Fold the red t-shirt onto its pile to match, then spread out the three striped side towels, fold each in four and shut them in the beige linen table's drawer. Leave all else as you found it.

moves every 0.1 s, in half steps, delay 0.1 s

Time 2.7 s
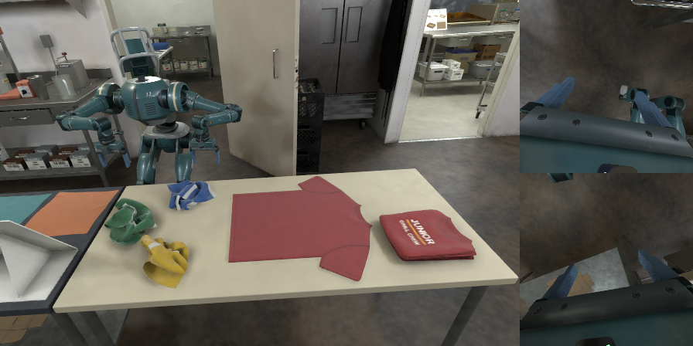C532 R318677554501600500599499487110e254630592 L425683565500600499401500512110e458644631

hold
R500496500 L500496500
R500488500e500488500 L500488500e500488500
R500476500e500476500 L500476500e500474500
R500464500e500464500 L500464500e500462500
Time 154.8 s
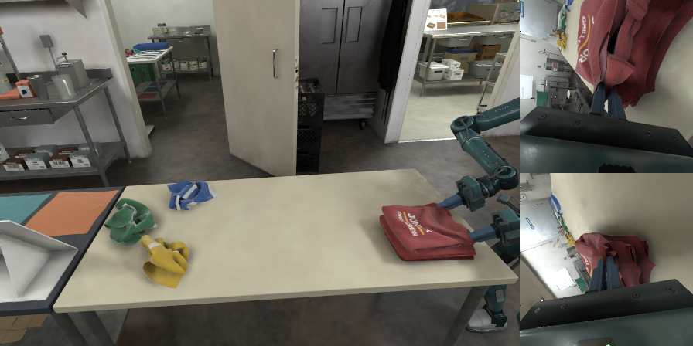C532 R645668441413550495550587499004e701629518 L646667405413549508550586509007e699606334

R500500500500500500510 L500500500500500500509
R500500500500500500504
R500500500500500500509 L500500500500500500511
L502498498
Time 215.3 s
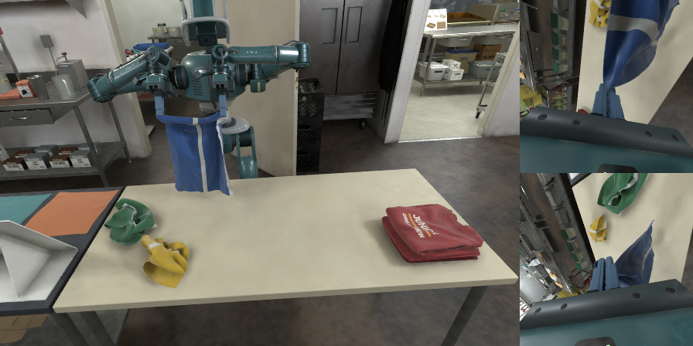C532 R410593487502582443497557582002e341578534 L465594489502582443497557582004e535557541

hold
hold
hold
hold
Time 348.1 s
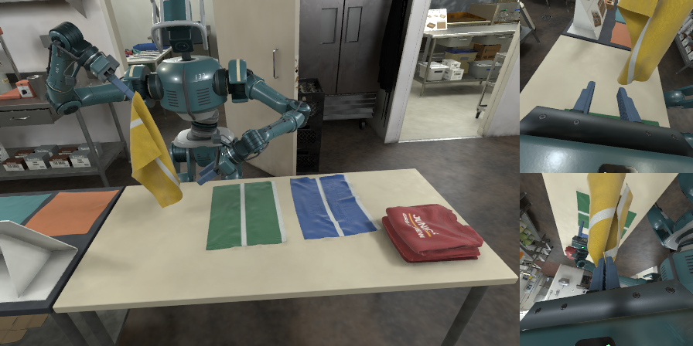C532 R402568466558581511446527580002e328574495 L444630448415552495495503600040e531606514

R500500504502474498500 L479490504504502521500
R500500504502476496500e511490495 L479490504502502520500
R500500504502480496500 L481490504500502518500
R500500502500486498500e502490502 L488494503501500512500
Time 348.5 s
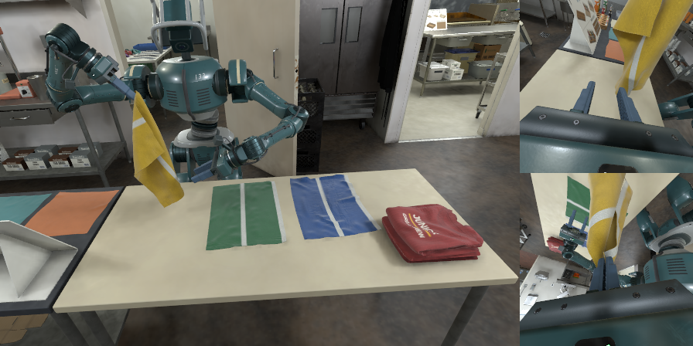C532 R402568467556579523433527569002e330572494 L440627448408538497497500600040e529611514

R500500502500492500500 L494496501501500506500
hold
hold
hold
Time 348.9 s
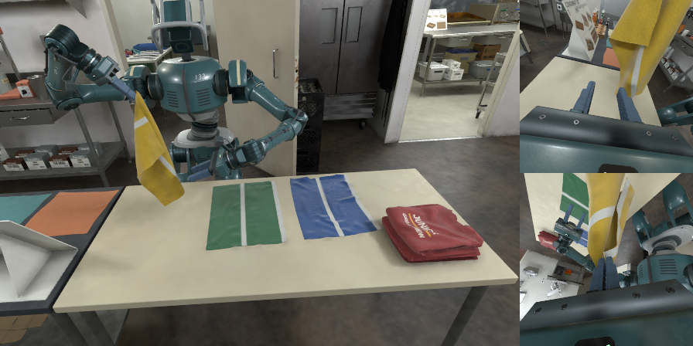C532 R402568467555579526430527566002e330571495 L439626449406534497497500600040e529612514

hold
hold
hold
hold
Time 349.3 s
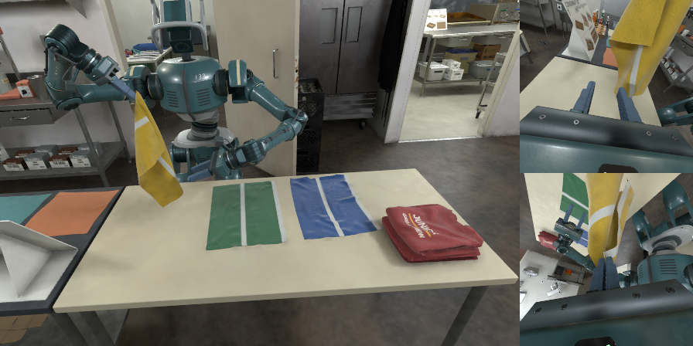C532 R402568467555579526430527566002e330571495 L439626449406534497497500600040e529612514

hold
hold
hold
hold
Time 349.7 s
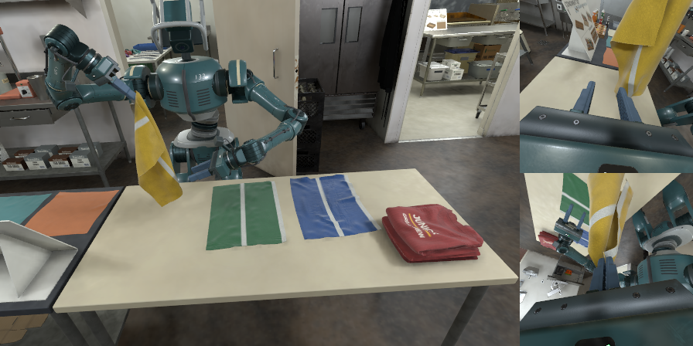C532 R402568467555579526430527566002e330571495 L439626449406534497497500600040e529612514

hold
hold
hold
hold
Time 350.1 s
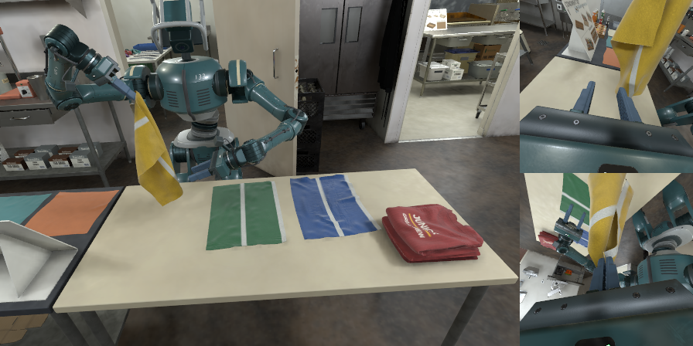C532 R402568467555579526430527566002e330571495 L439626449406534497497500600040e529612514

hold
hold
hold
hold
